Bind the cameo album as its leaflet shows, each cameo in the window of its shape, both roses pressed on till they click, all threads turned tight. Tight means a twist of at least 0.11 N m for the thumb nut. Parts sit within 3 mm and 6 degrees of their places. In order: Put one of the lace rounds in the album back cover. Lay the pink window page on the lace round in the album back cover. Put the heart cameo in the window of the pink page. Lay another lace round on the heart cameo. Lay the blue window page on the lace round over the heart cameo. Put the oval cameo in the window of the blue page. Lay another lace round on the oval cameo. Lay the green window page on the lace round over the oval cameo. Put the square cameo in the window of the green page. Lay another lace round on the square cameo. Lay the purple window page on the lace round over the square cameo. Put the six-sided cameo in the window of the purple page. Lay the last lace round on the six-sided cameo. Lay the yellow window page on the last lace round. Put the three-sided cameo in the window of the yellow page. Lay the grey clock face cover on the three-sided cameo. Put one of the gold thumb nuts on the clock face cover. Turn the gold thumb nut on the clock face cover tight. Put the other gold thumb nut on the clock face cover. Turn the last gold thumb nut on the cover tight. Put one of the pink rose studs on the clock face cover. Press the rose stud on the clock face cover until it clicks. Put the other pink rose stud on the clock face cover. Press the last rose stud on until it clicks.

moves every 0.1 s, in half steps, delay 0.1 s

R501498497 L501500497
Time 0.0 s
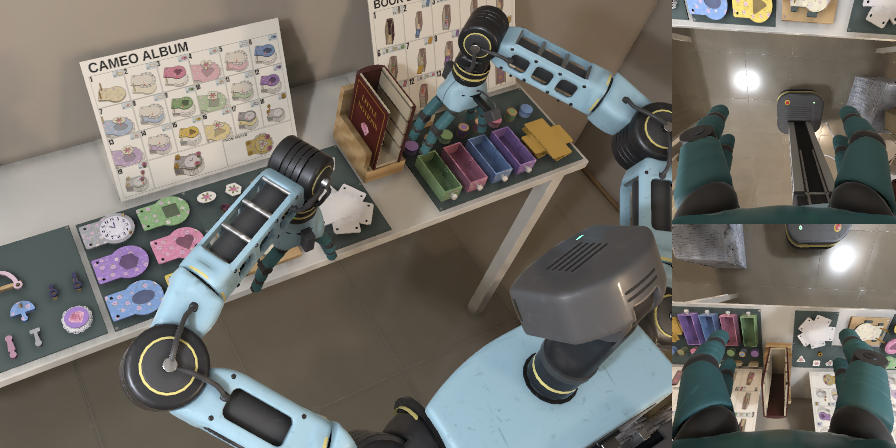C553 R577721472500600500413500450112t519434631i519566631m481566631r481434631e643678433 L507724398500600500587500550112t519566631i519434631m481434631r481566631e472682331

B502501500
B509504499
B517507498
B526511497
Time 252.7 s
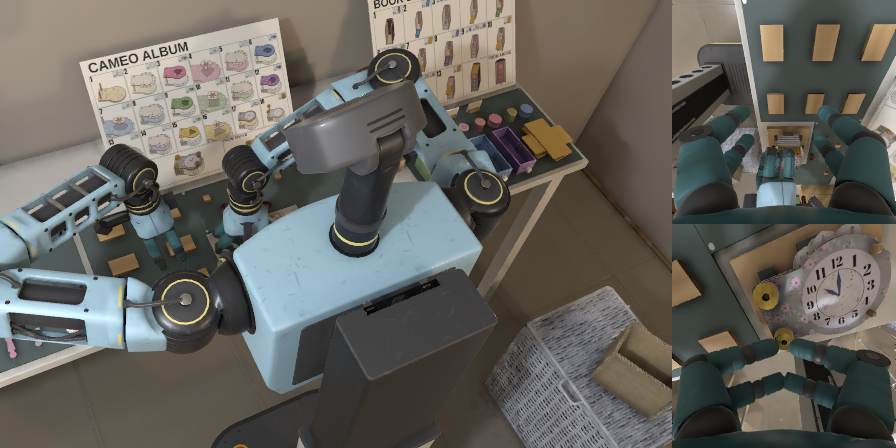C553 R487785440501599487600500504008t519488609i519513609m481506606r481494606e550701479 L451764429516598508455500589070t519543631i519457631m481457631r481543631e404699360

R483502515498656501500
R485502519500654500500
R490502521501654502500e496482497
R494502523501654502500e494486496
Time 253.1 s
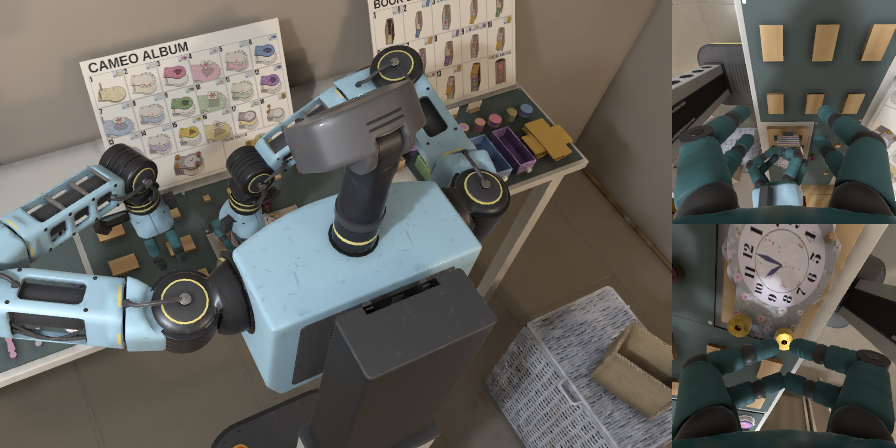C553 R483785442490599491566500425008t519488609i519513609m481506606r481494606e551700479 L451764430516598508455500589070t519543631i519457631m481457631r481543631e404699360

R501502524501652502500e494488496
R505502524501650502500e491494496
R508502521501636502500e491496496
R510502515501612502500e491498496
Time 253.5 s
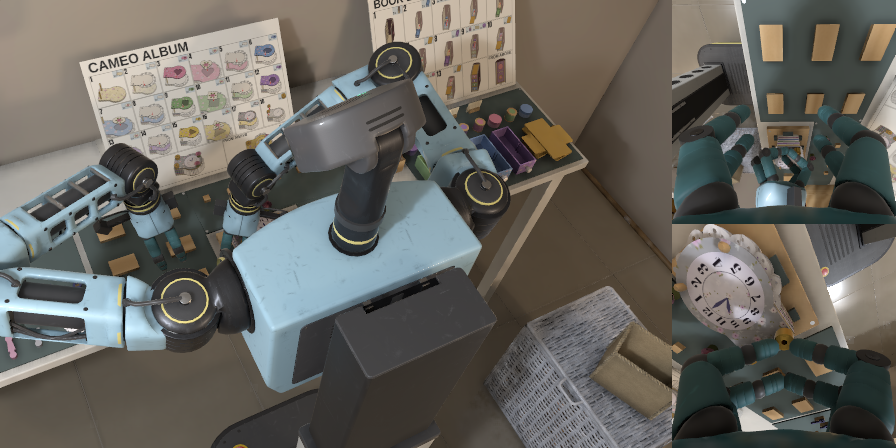C553 R482785446487599502485500401008t519488609i519513609m481506606r481494606e550698479 L451764430516598508455500589070t519543631i519457631m481457631r481543631e404699360

R510502511501578502500
R507502505500544500500
hold
hold
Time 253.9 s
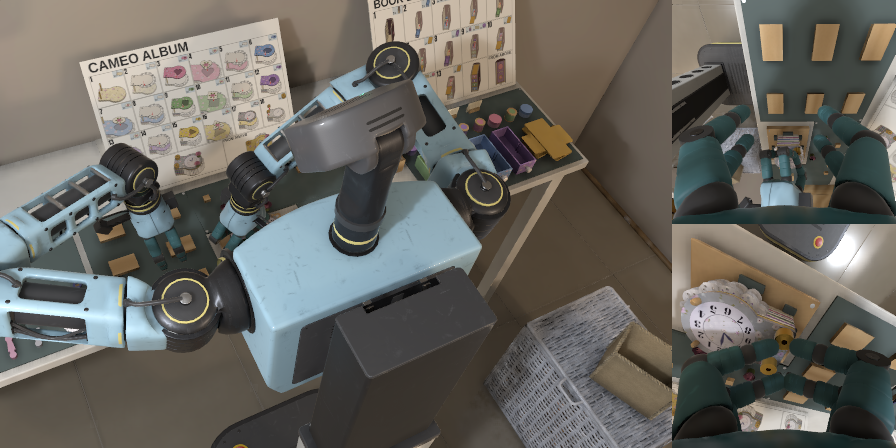C553 R483785449489599509438500422008t519488609i519513609m481506606r481494606e549697478 L451764430516598508455500589070t519543631i519457631m481457631r481543631e404700360

hold
hold
R502500499501498502500t500503498i500495497m500499499r500502499
R501500497501492502500t500501500i500501500m500499500r500499500
R500500496501470502500t500498500i500502500m500502500r500498500
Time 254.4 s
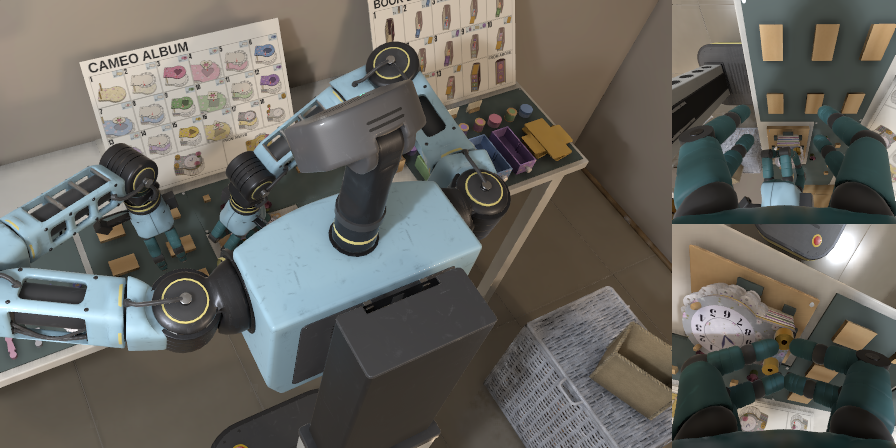C553 R483785449489599509436500423008t519488609i519513609m481506606r481494606e549697478 L451764430516598508455500589070t519543631i519457631m481457631r481543631e404700360

R498500492500442500500t500495500i500505500m500504500r500496500
R496500487500406500500m500505500r500496500
R496498482500378500500i500502500m500506501r500494501
R500498478500358500500m500506502r500494502
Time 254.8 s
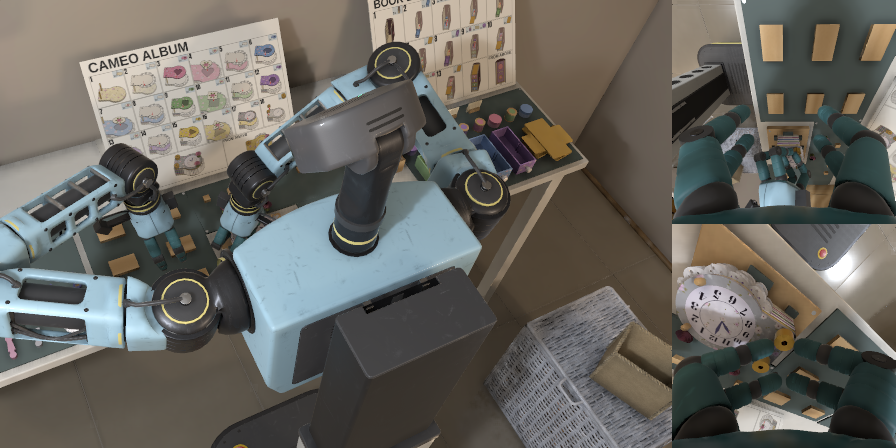C553 R483785447487599504467500406017t519484609i519517609m481510606r481490606e550698478 L451764430516598508455500589070t519543631i519457631m481457631r481543631e404700360

R504498476501350502500m500505502e509504504
R510500475501346502500r500497502e506508504
R513500478498346501500m500502501e504510503
R518500482500346500500m500501501e504512503
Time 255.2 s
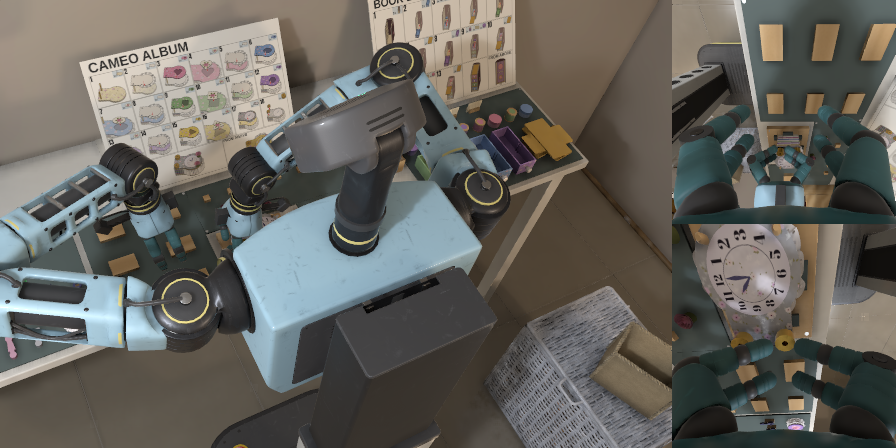C553 R483785443488599494549500413017t519483609i519517609m481516608r481484608e551699479 L451764430516598508455500589070t519543631i519457631m481457631r481543631e404700360

R521498485500346500500e501514502
R524498490500344500500e495512498
R526500494498344501500
R527500500498344501500
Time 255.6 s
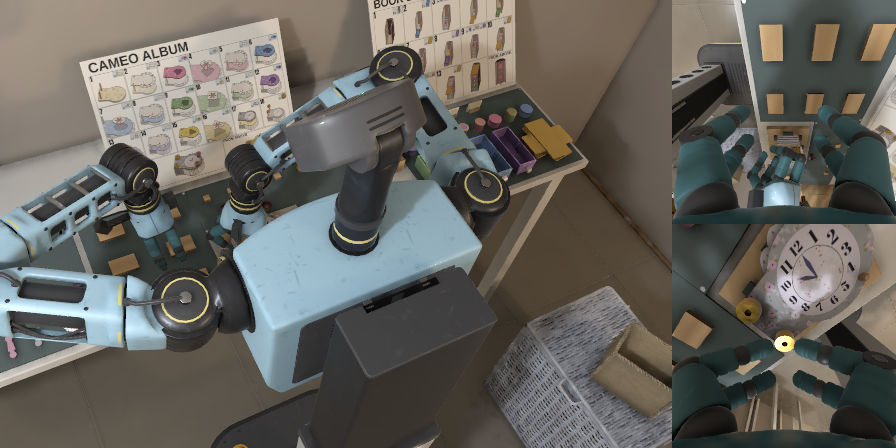C553 R487785441498599487599500483017t519483609i519517609m481516609r481484609e551701479 L451764430516598508455500589070t519543631i519457631m481457631r481543631e404699360

R525500505500346500500
R523498511500346500500
R521500514500344500500
R515500517500344500500
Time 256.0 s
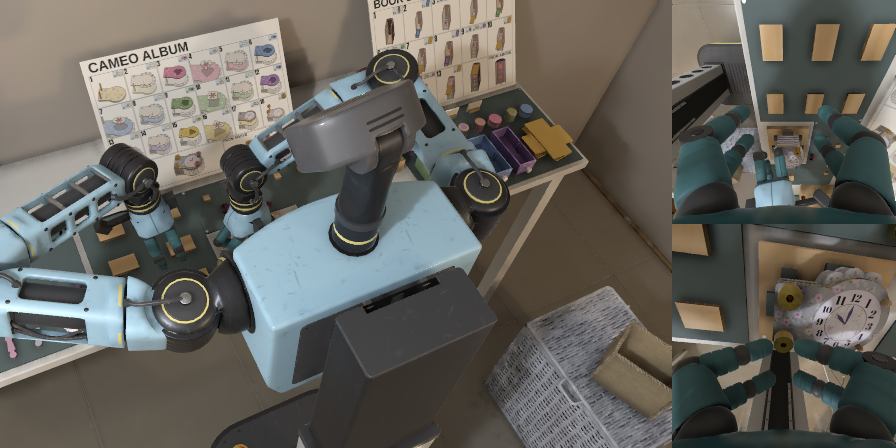C553 R490785442509599490575500566017t519483609i519517609m481516609r481484609e550702479 L451764430516598508455500589070t519543631i519457631m481457631r481543631e404700360

R512500521500344500500e482492491
R507500523500346500500
R503498523500346500500
R495498522500346500500
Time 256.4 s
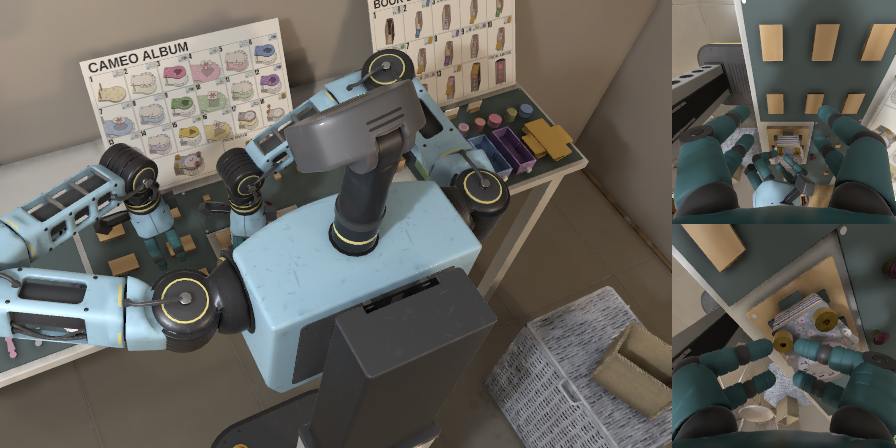C553 R492785446514599500496500600017t519483609i519517609m481516609r481484609e548701478 L451764430516598508455500589070t519543631i519457631m481457631r481543631e404700360

R492498520500346500500
R488500517500346500500
R485500514500346500500
R482500509503346501500e499484498
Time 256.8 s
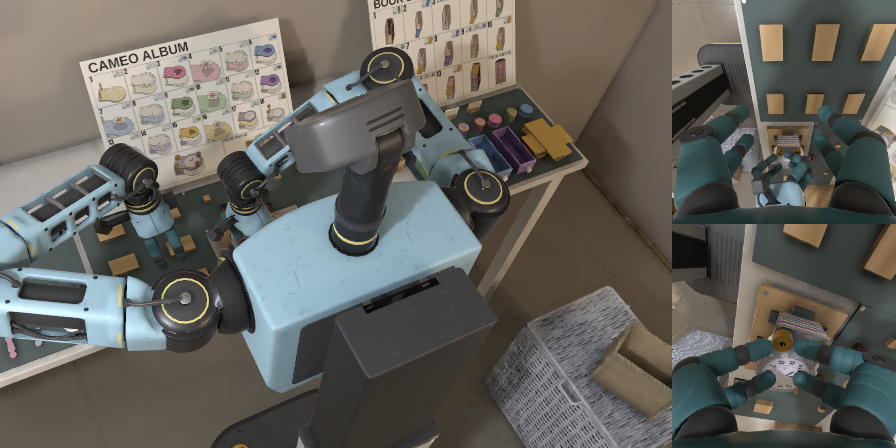C553 R490785449508599511420500560017t519483609i519517609m481516609r481484609e547700477 L451764430516598508455500589070t519543631i519457631m481457631r481543631e404700360

R480498505503352501500
R482498500500374500500
R487498497500404500500
R493500499500440500500
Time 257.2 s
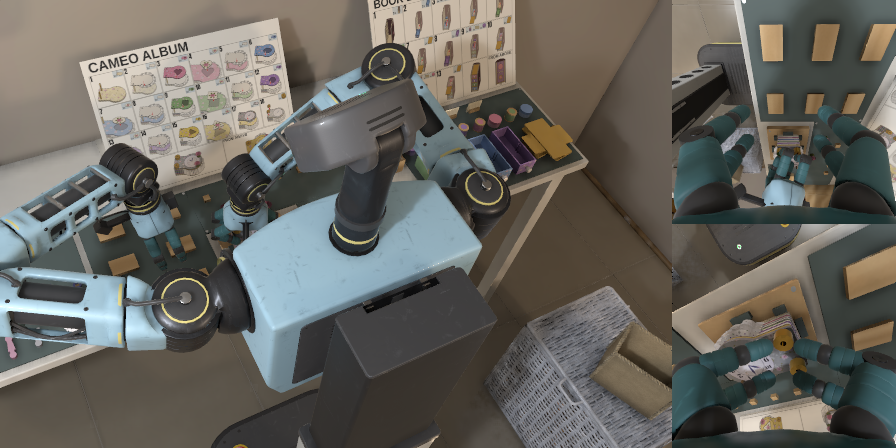C553 R486785450498599514401500484017t519483609i519517609m481516609r481484609e547698477 L451764430516598508455500589070t519543631i519457631m481457631r481543631e404699360

hold
hold
hold
hold
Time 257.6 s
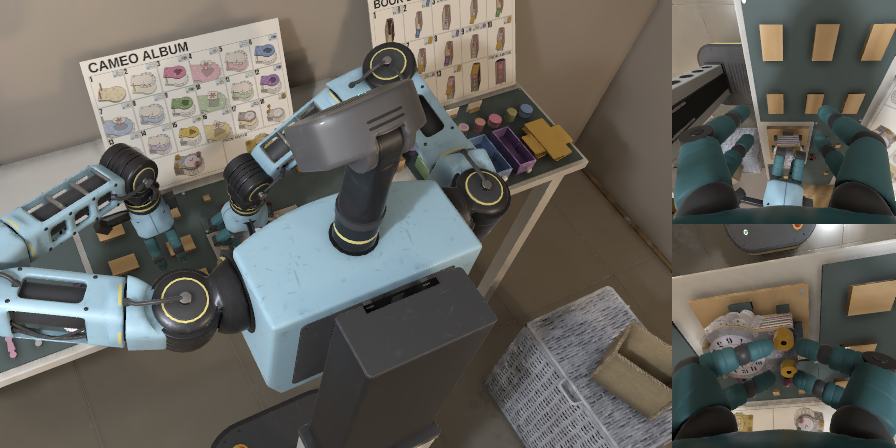C553 R486785450495599513406500466017t519483609i519517609m481516609r481484609e548697477 L451764430516598508455500589070t519543631i519457631m481457631r481543631e404699360

R504498498500504500500t500505500i500495500m500495500r500505500
R504498498500506500500
R504498500500510500500t500505500i500495500m500495500r500505500
R504500500500514500500t500501499i500499499m500499499r500501499
R507500501500532500500t500504498i500495497m500496498r500504498
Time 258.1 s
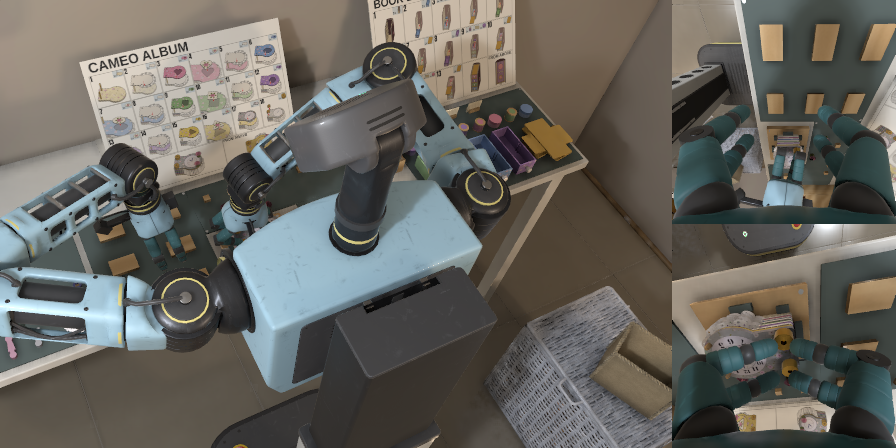C553 R486785450496599513405500469009t519488609i519513609m481512609r481489609e548697477 L451764430516598508455500589070t519543631i519457631m481457631r481543631e404699360

R512502501500558500500i500494496m500495497r500505497
R515500499501592502500t500504497r500505497
R521500496501622502500t500505497i500493496m500496498r500504498
R523500493501640502500i500492495r500503498
